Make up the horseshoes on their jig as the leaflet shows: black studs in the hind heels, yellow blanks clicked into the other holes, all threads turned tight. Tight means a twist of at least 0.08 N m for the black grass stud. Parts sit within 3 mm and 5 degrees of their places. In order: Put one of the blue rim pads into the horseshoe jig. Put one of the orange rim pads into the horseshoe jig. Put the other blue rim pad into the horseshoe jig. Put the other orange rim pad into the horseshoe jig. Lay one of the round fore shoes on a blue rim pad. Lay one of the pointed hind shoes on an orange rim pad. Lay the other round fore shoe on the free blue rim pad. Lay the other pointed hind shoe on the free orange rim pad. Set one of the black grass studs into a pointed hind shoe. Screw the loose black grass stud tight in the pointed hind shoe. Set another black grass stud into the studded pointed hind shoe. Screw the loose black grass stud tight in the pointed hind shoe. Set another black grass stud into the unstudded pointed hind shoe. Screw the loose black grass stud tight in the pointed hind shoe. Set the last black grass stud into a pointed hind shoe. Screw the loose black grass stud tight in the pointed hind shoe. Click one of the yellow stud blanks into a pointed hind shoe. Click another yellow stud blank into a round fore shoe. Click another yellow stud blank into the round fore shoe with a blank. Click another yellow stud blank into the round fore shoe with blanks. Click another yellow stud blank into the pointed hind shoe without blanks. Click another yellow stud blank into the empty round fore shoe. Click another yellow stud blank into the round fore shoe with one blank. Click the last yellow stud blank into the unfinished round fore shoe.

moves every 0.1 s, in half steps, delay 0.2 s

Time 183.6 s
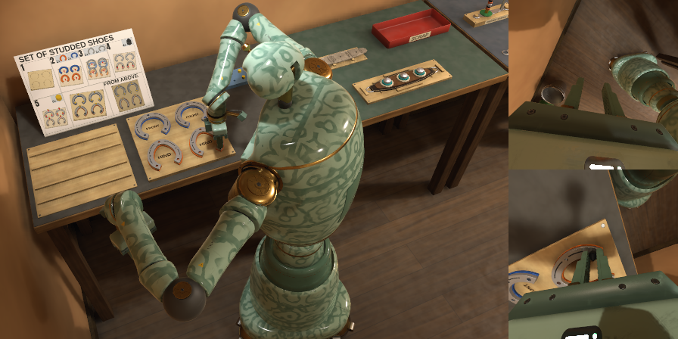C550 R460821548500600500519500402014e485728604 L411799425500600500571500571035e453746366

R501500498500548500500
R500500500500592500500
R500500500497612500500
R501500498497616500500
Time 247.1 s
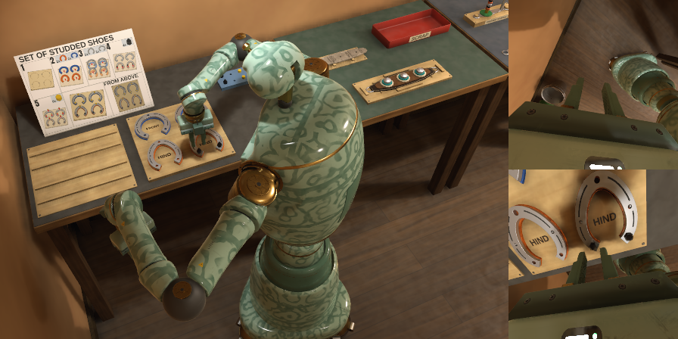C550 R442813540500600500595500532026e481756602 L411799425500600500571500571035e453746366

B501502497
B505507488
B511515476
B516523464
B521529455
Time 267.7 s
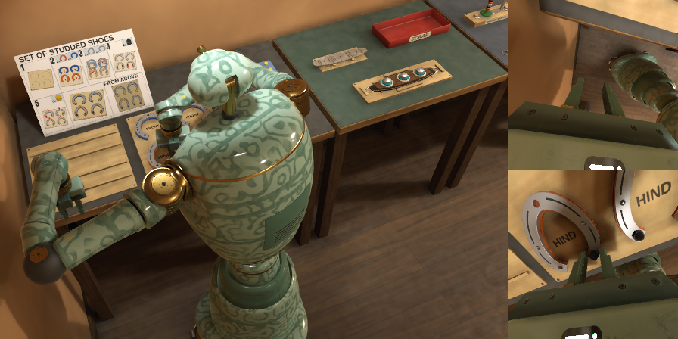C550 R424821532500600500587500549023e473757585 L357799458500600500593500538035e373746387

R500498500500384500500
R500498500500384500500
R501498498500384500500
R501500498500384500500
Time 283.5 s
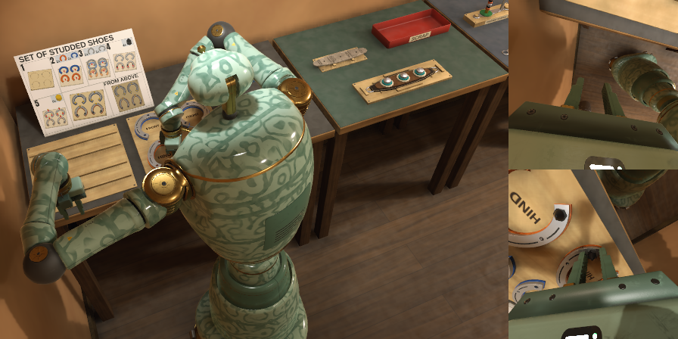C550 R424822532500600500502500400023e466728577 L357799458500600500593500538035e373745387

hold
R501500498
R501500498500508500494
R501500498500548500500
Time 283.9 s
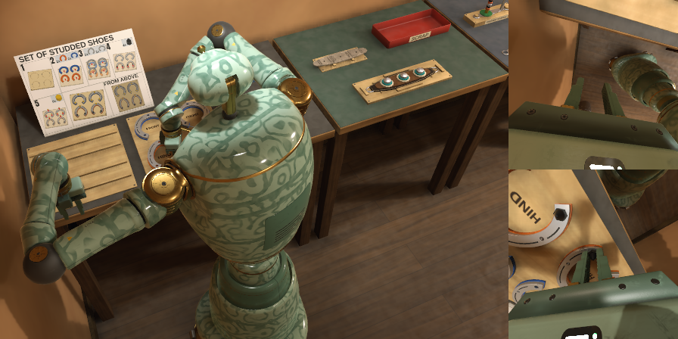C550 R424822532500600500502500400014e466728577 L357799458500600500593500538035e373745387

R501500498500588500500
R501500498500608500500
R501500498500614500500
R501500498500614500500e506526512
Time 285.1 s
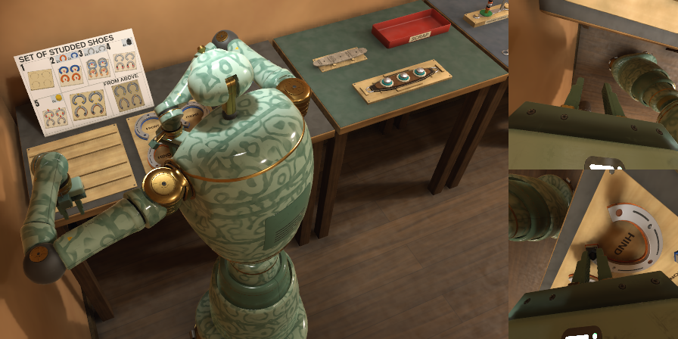C550 R424822532500600501420500560013e469740582 L357799458500600500593500538035e373746387

R501500498499612502500
R500500500499614502500
R500500500499612502500
R500500500499612502500
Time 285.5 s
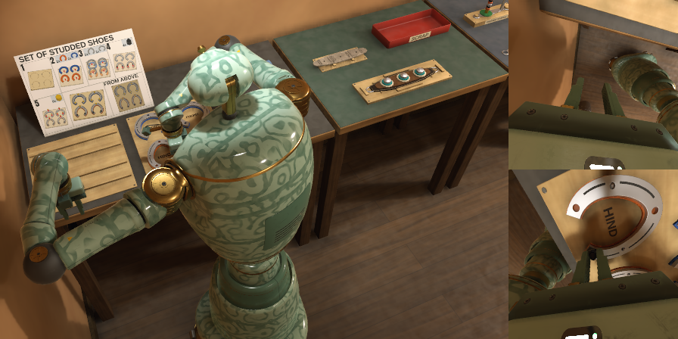C550 R424822532500600500502500600013e470747584 L357799458500600500593500538035e373746387

R500500500499612502500
R500500500497614500500
R500500500498610499500
R500500500500590500500
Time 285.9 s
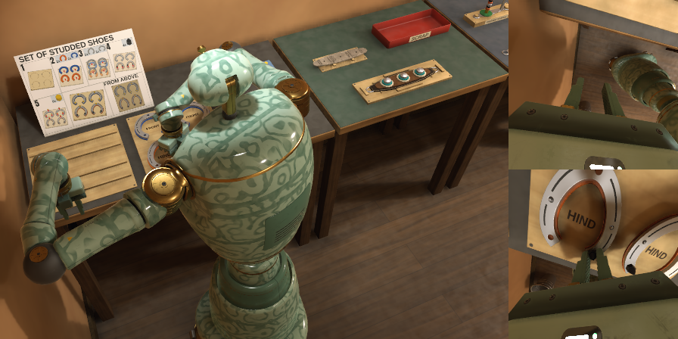C550 R424822532500600500569500573013e472754585 L357799458500600500593500538035e373746387

R500500500500570500500
R500500500500552500500
R502500501500540500500
R502500501499522502500
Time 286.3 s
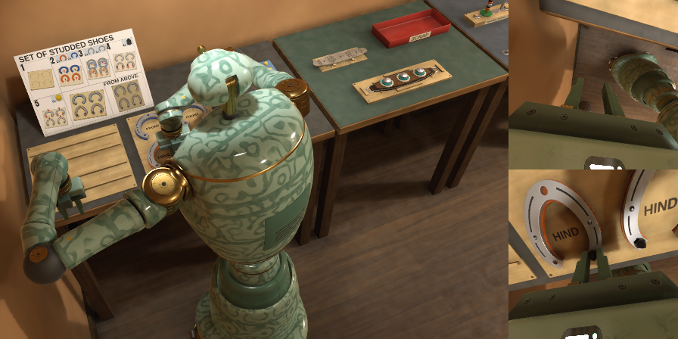C550 R424822532500600500596500527014e473758585 L357799458500600500593500538035e373746387

hold
hold
R503500500500502500511
hold
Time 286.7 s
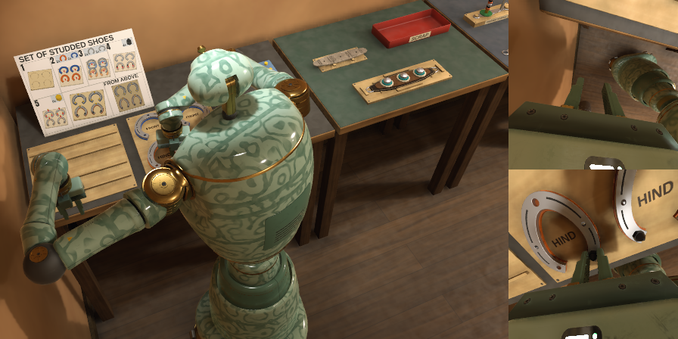C550 R424822532500600500598500518015e474759585 L357799458500600500593500538035e373746387

hold
hold
R498498499
R500488500
R502476501
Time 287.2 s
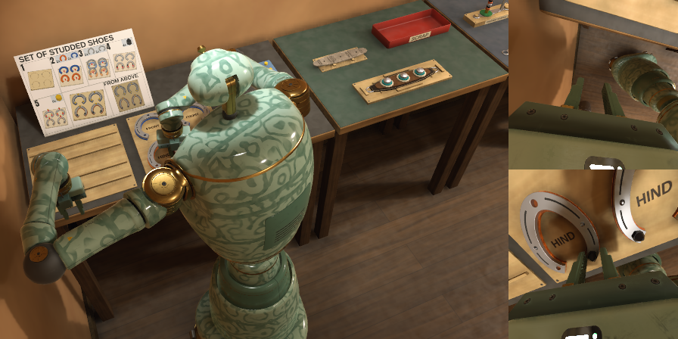C550 R424822532500600500598500517026e474760585 L357799458500600500593500538035e373746387

R504462508500496500500
R507456520500488500500
R515468549500470500500
R524486581501454498500
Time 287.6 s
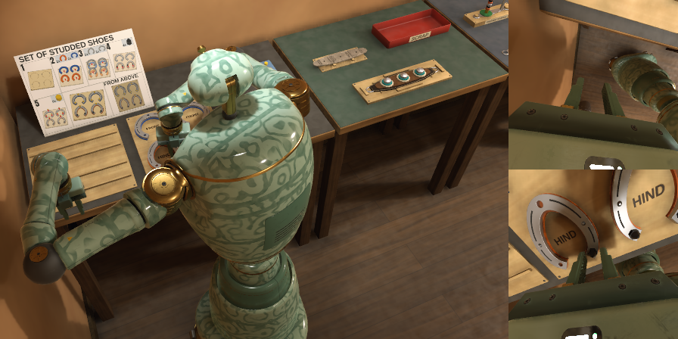C550 R425815534500600500598500521026e475755587 L357799458500600500593500538035e373746387

R533496605501440498500
R537498618500430500500
R537498623502426501500
R538498626502426501500
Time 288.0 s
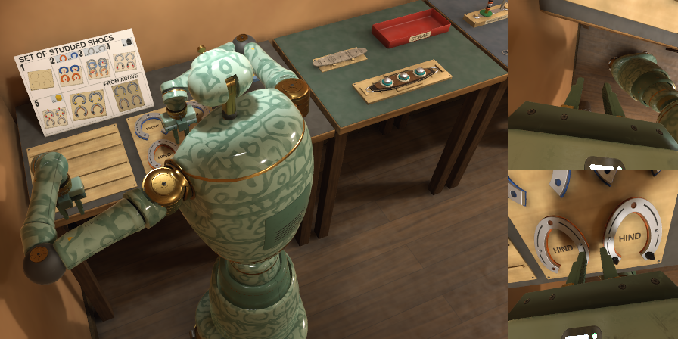C550 R430813552500600500584500554026e490748595 L357799458500600500593500538035e373746387

R539500624501426498500
R539500624501426498500
R539498624502426501500
R539498624502426501500
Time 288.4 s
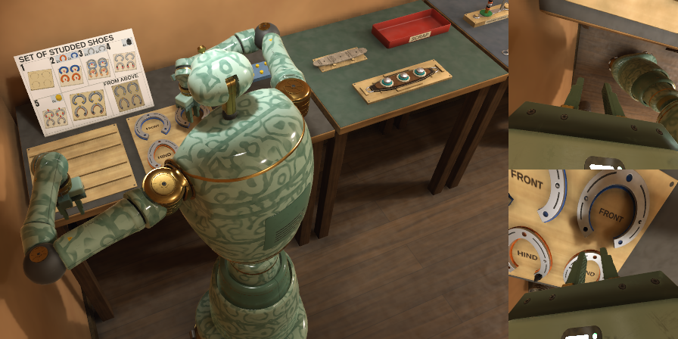C550 R438814579500600499543500590026e507742600 L357799458500600500593500538035e373746387

R539498624503426500500
R537498623503424500500
R537498623503424500500
R537500623503426500500
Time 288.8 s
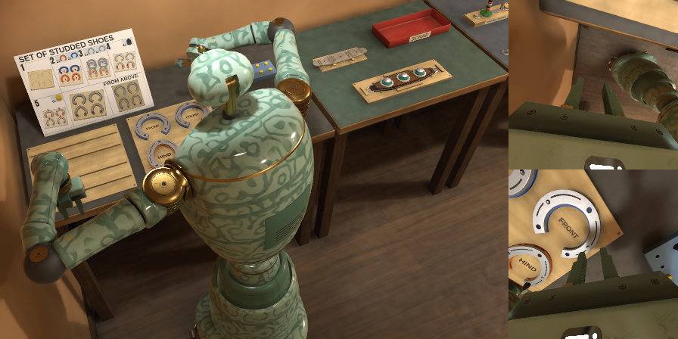C550 R446813610500600499483501598026e516740601 L357799458500600500593500538035e373746387

R537500623503428500500
R535502616501430498500
R528508596501440498500
R520516570502456501500
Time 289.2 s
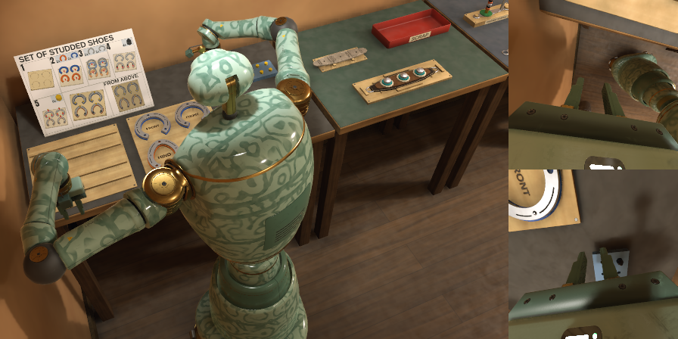C550 R453813634500600500440500580026e514741601 L357799458500600500593500538035e373746387

R510520537502474501500
R503520512
R499514502
R500508500
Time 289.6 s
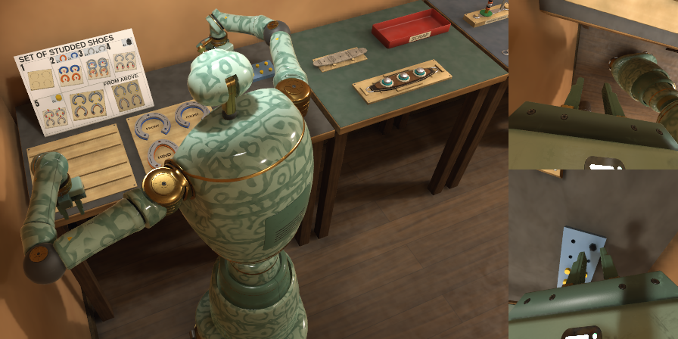C550 R457817647500600499420500560026e510744600 L357799458500600500593500538035e373746387

hold
hold
R498500499
hold
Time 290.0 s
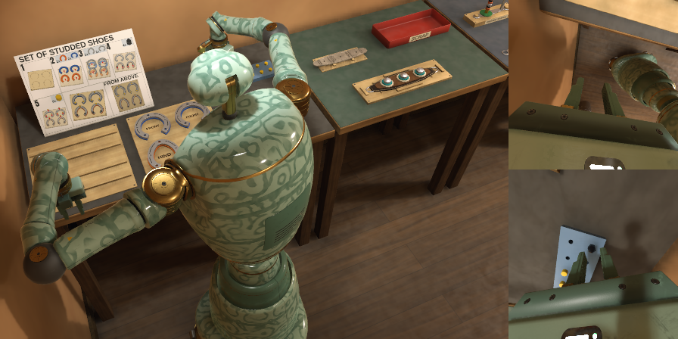C550 R457819647500600500420500560026e510745600 L357799458500600500593500538035e373746387

hold
hold
R504504498501500498500
R505512496
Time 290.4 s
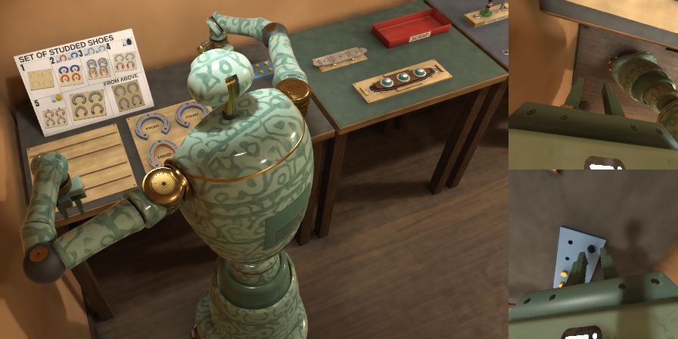C550 R457819647500600500420500560026e509745600 L357799458500600500593500538035e373746387

R505524496
R501532498
R500526500
R500516500
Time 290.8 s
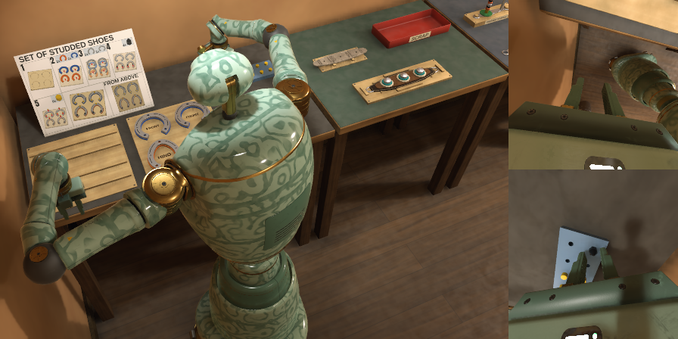C550 R457823646500600500420500560026e509747600 L357799458500600500593500538035e373746387

hold
R501500498
hold
hold
R501500498500500500483
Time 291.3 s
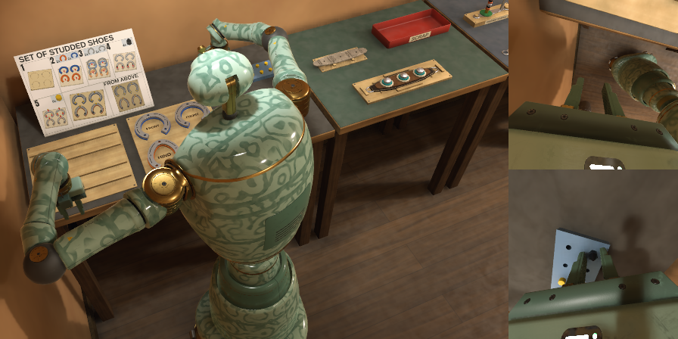C550 R457825646500600500420500560026e509748600 L357799458500600500593500538035e373746387

hold
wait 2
R500496500500500500494
R500486500
R496468492500496500500
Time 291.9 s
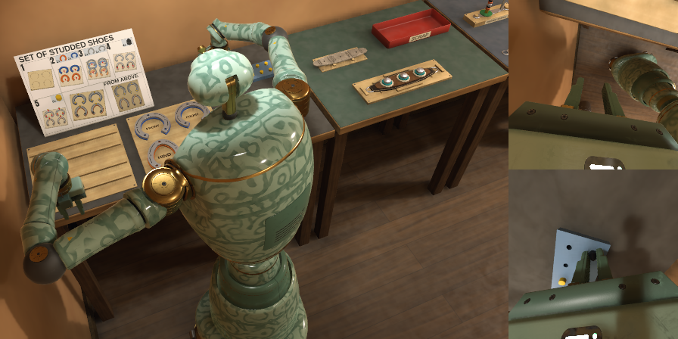C550 R458825646501600500420500560013e509748600 L357799458500600500593500538035e373746387

R491446476500488500500
R480444450500476500500
R468458423500462500500
R457476400498452499500
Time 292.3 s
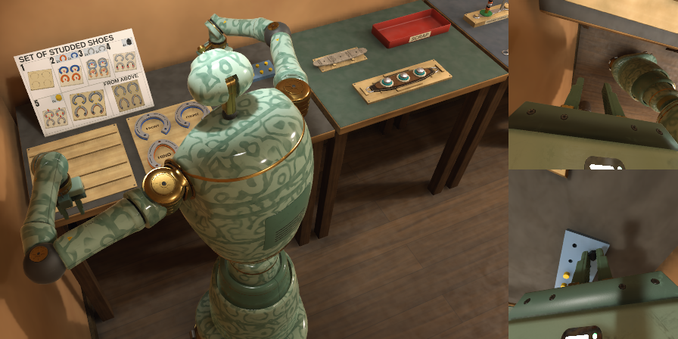C550 R455816641500600501415500552013e513742601 L357799458500600500593500538035e373746387

R453490390498446499500
R449498384498442499500
R448500383497442500500
R449502381499442502500
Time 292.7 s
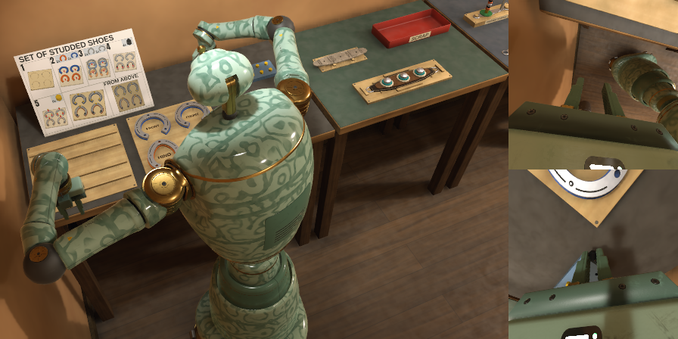C550 R446813618501600501401501516013e513738600 L357799458500600500593500538035e373746387

R451502383500442500500
R451500383498442499500
R448500383498442499500
R449500384499442502500
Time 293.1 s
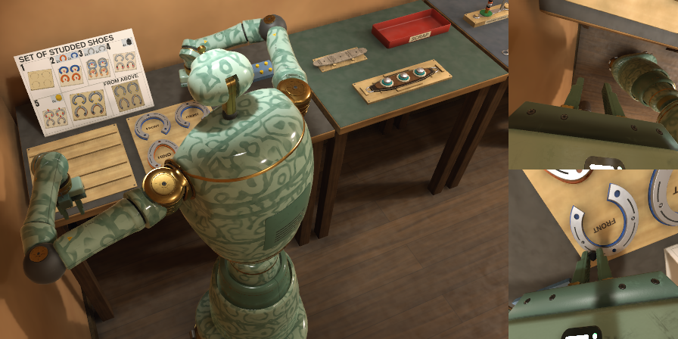C550 R434813590501600501405501468013e504736599 L357799458500600500593500538035e373746387

R451500383499442502500
R451500383498442499500
R449500384498442499500
R449500384499444502500
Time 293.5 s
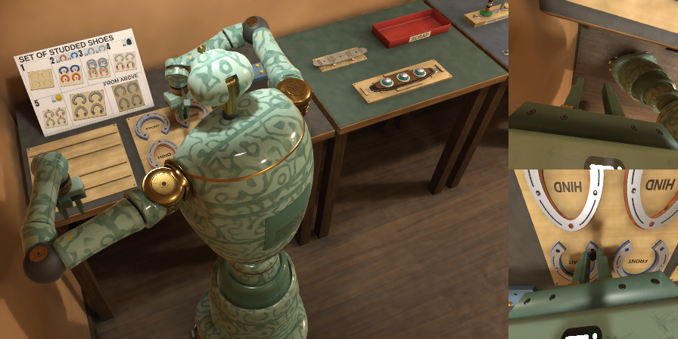C550 R423813564501600501428501430013e488735593 L357799458500600500593500538035e373746387

R451498383499444502500
R451498386500444500500
R453500390500444500500
R459504402499452502500
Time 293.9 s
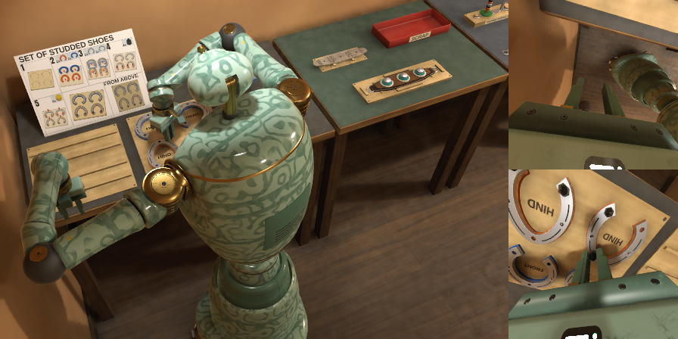C550 R413813539501600501464501407013e469735582 L357799458500600500593500538035e373746387

R469508424499462502500
R480514453499476502500
R491518478499490502500
R498516493500496500500
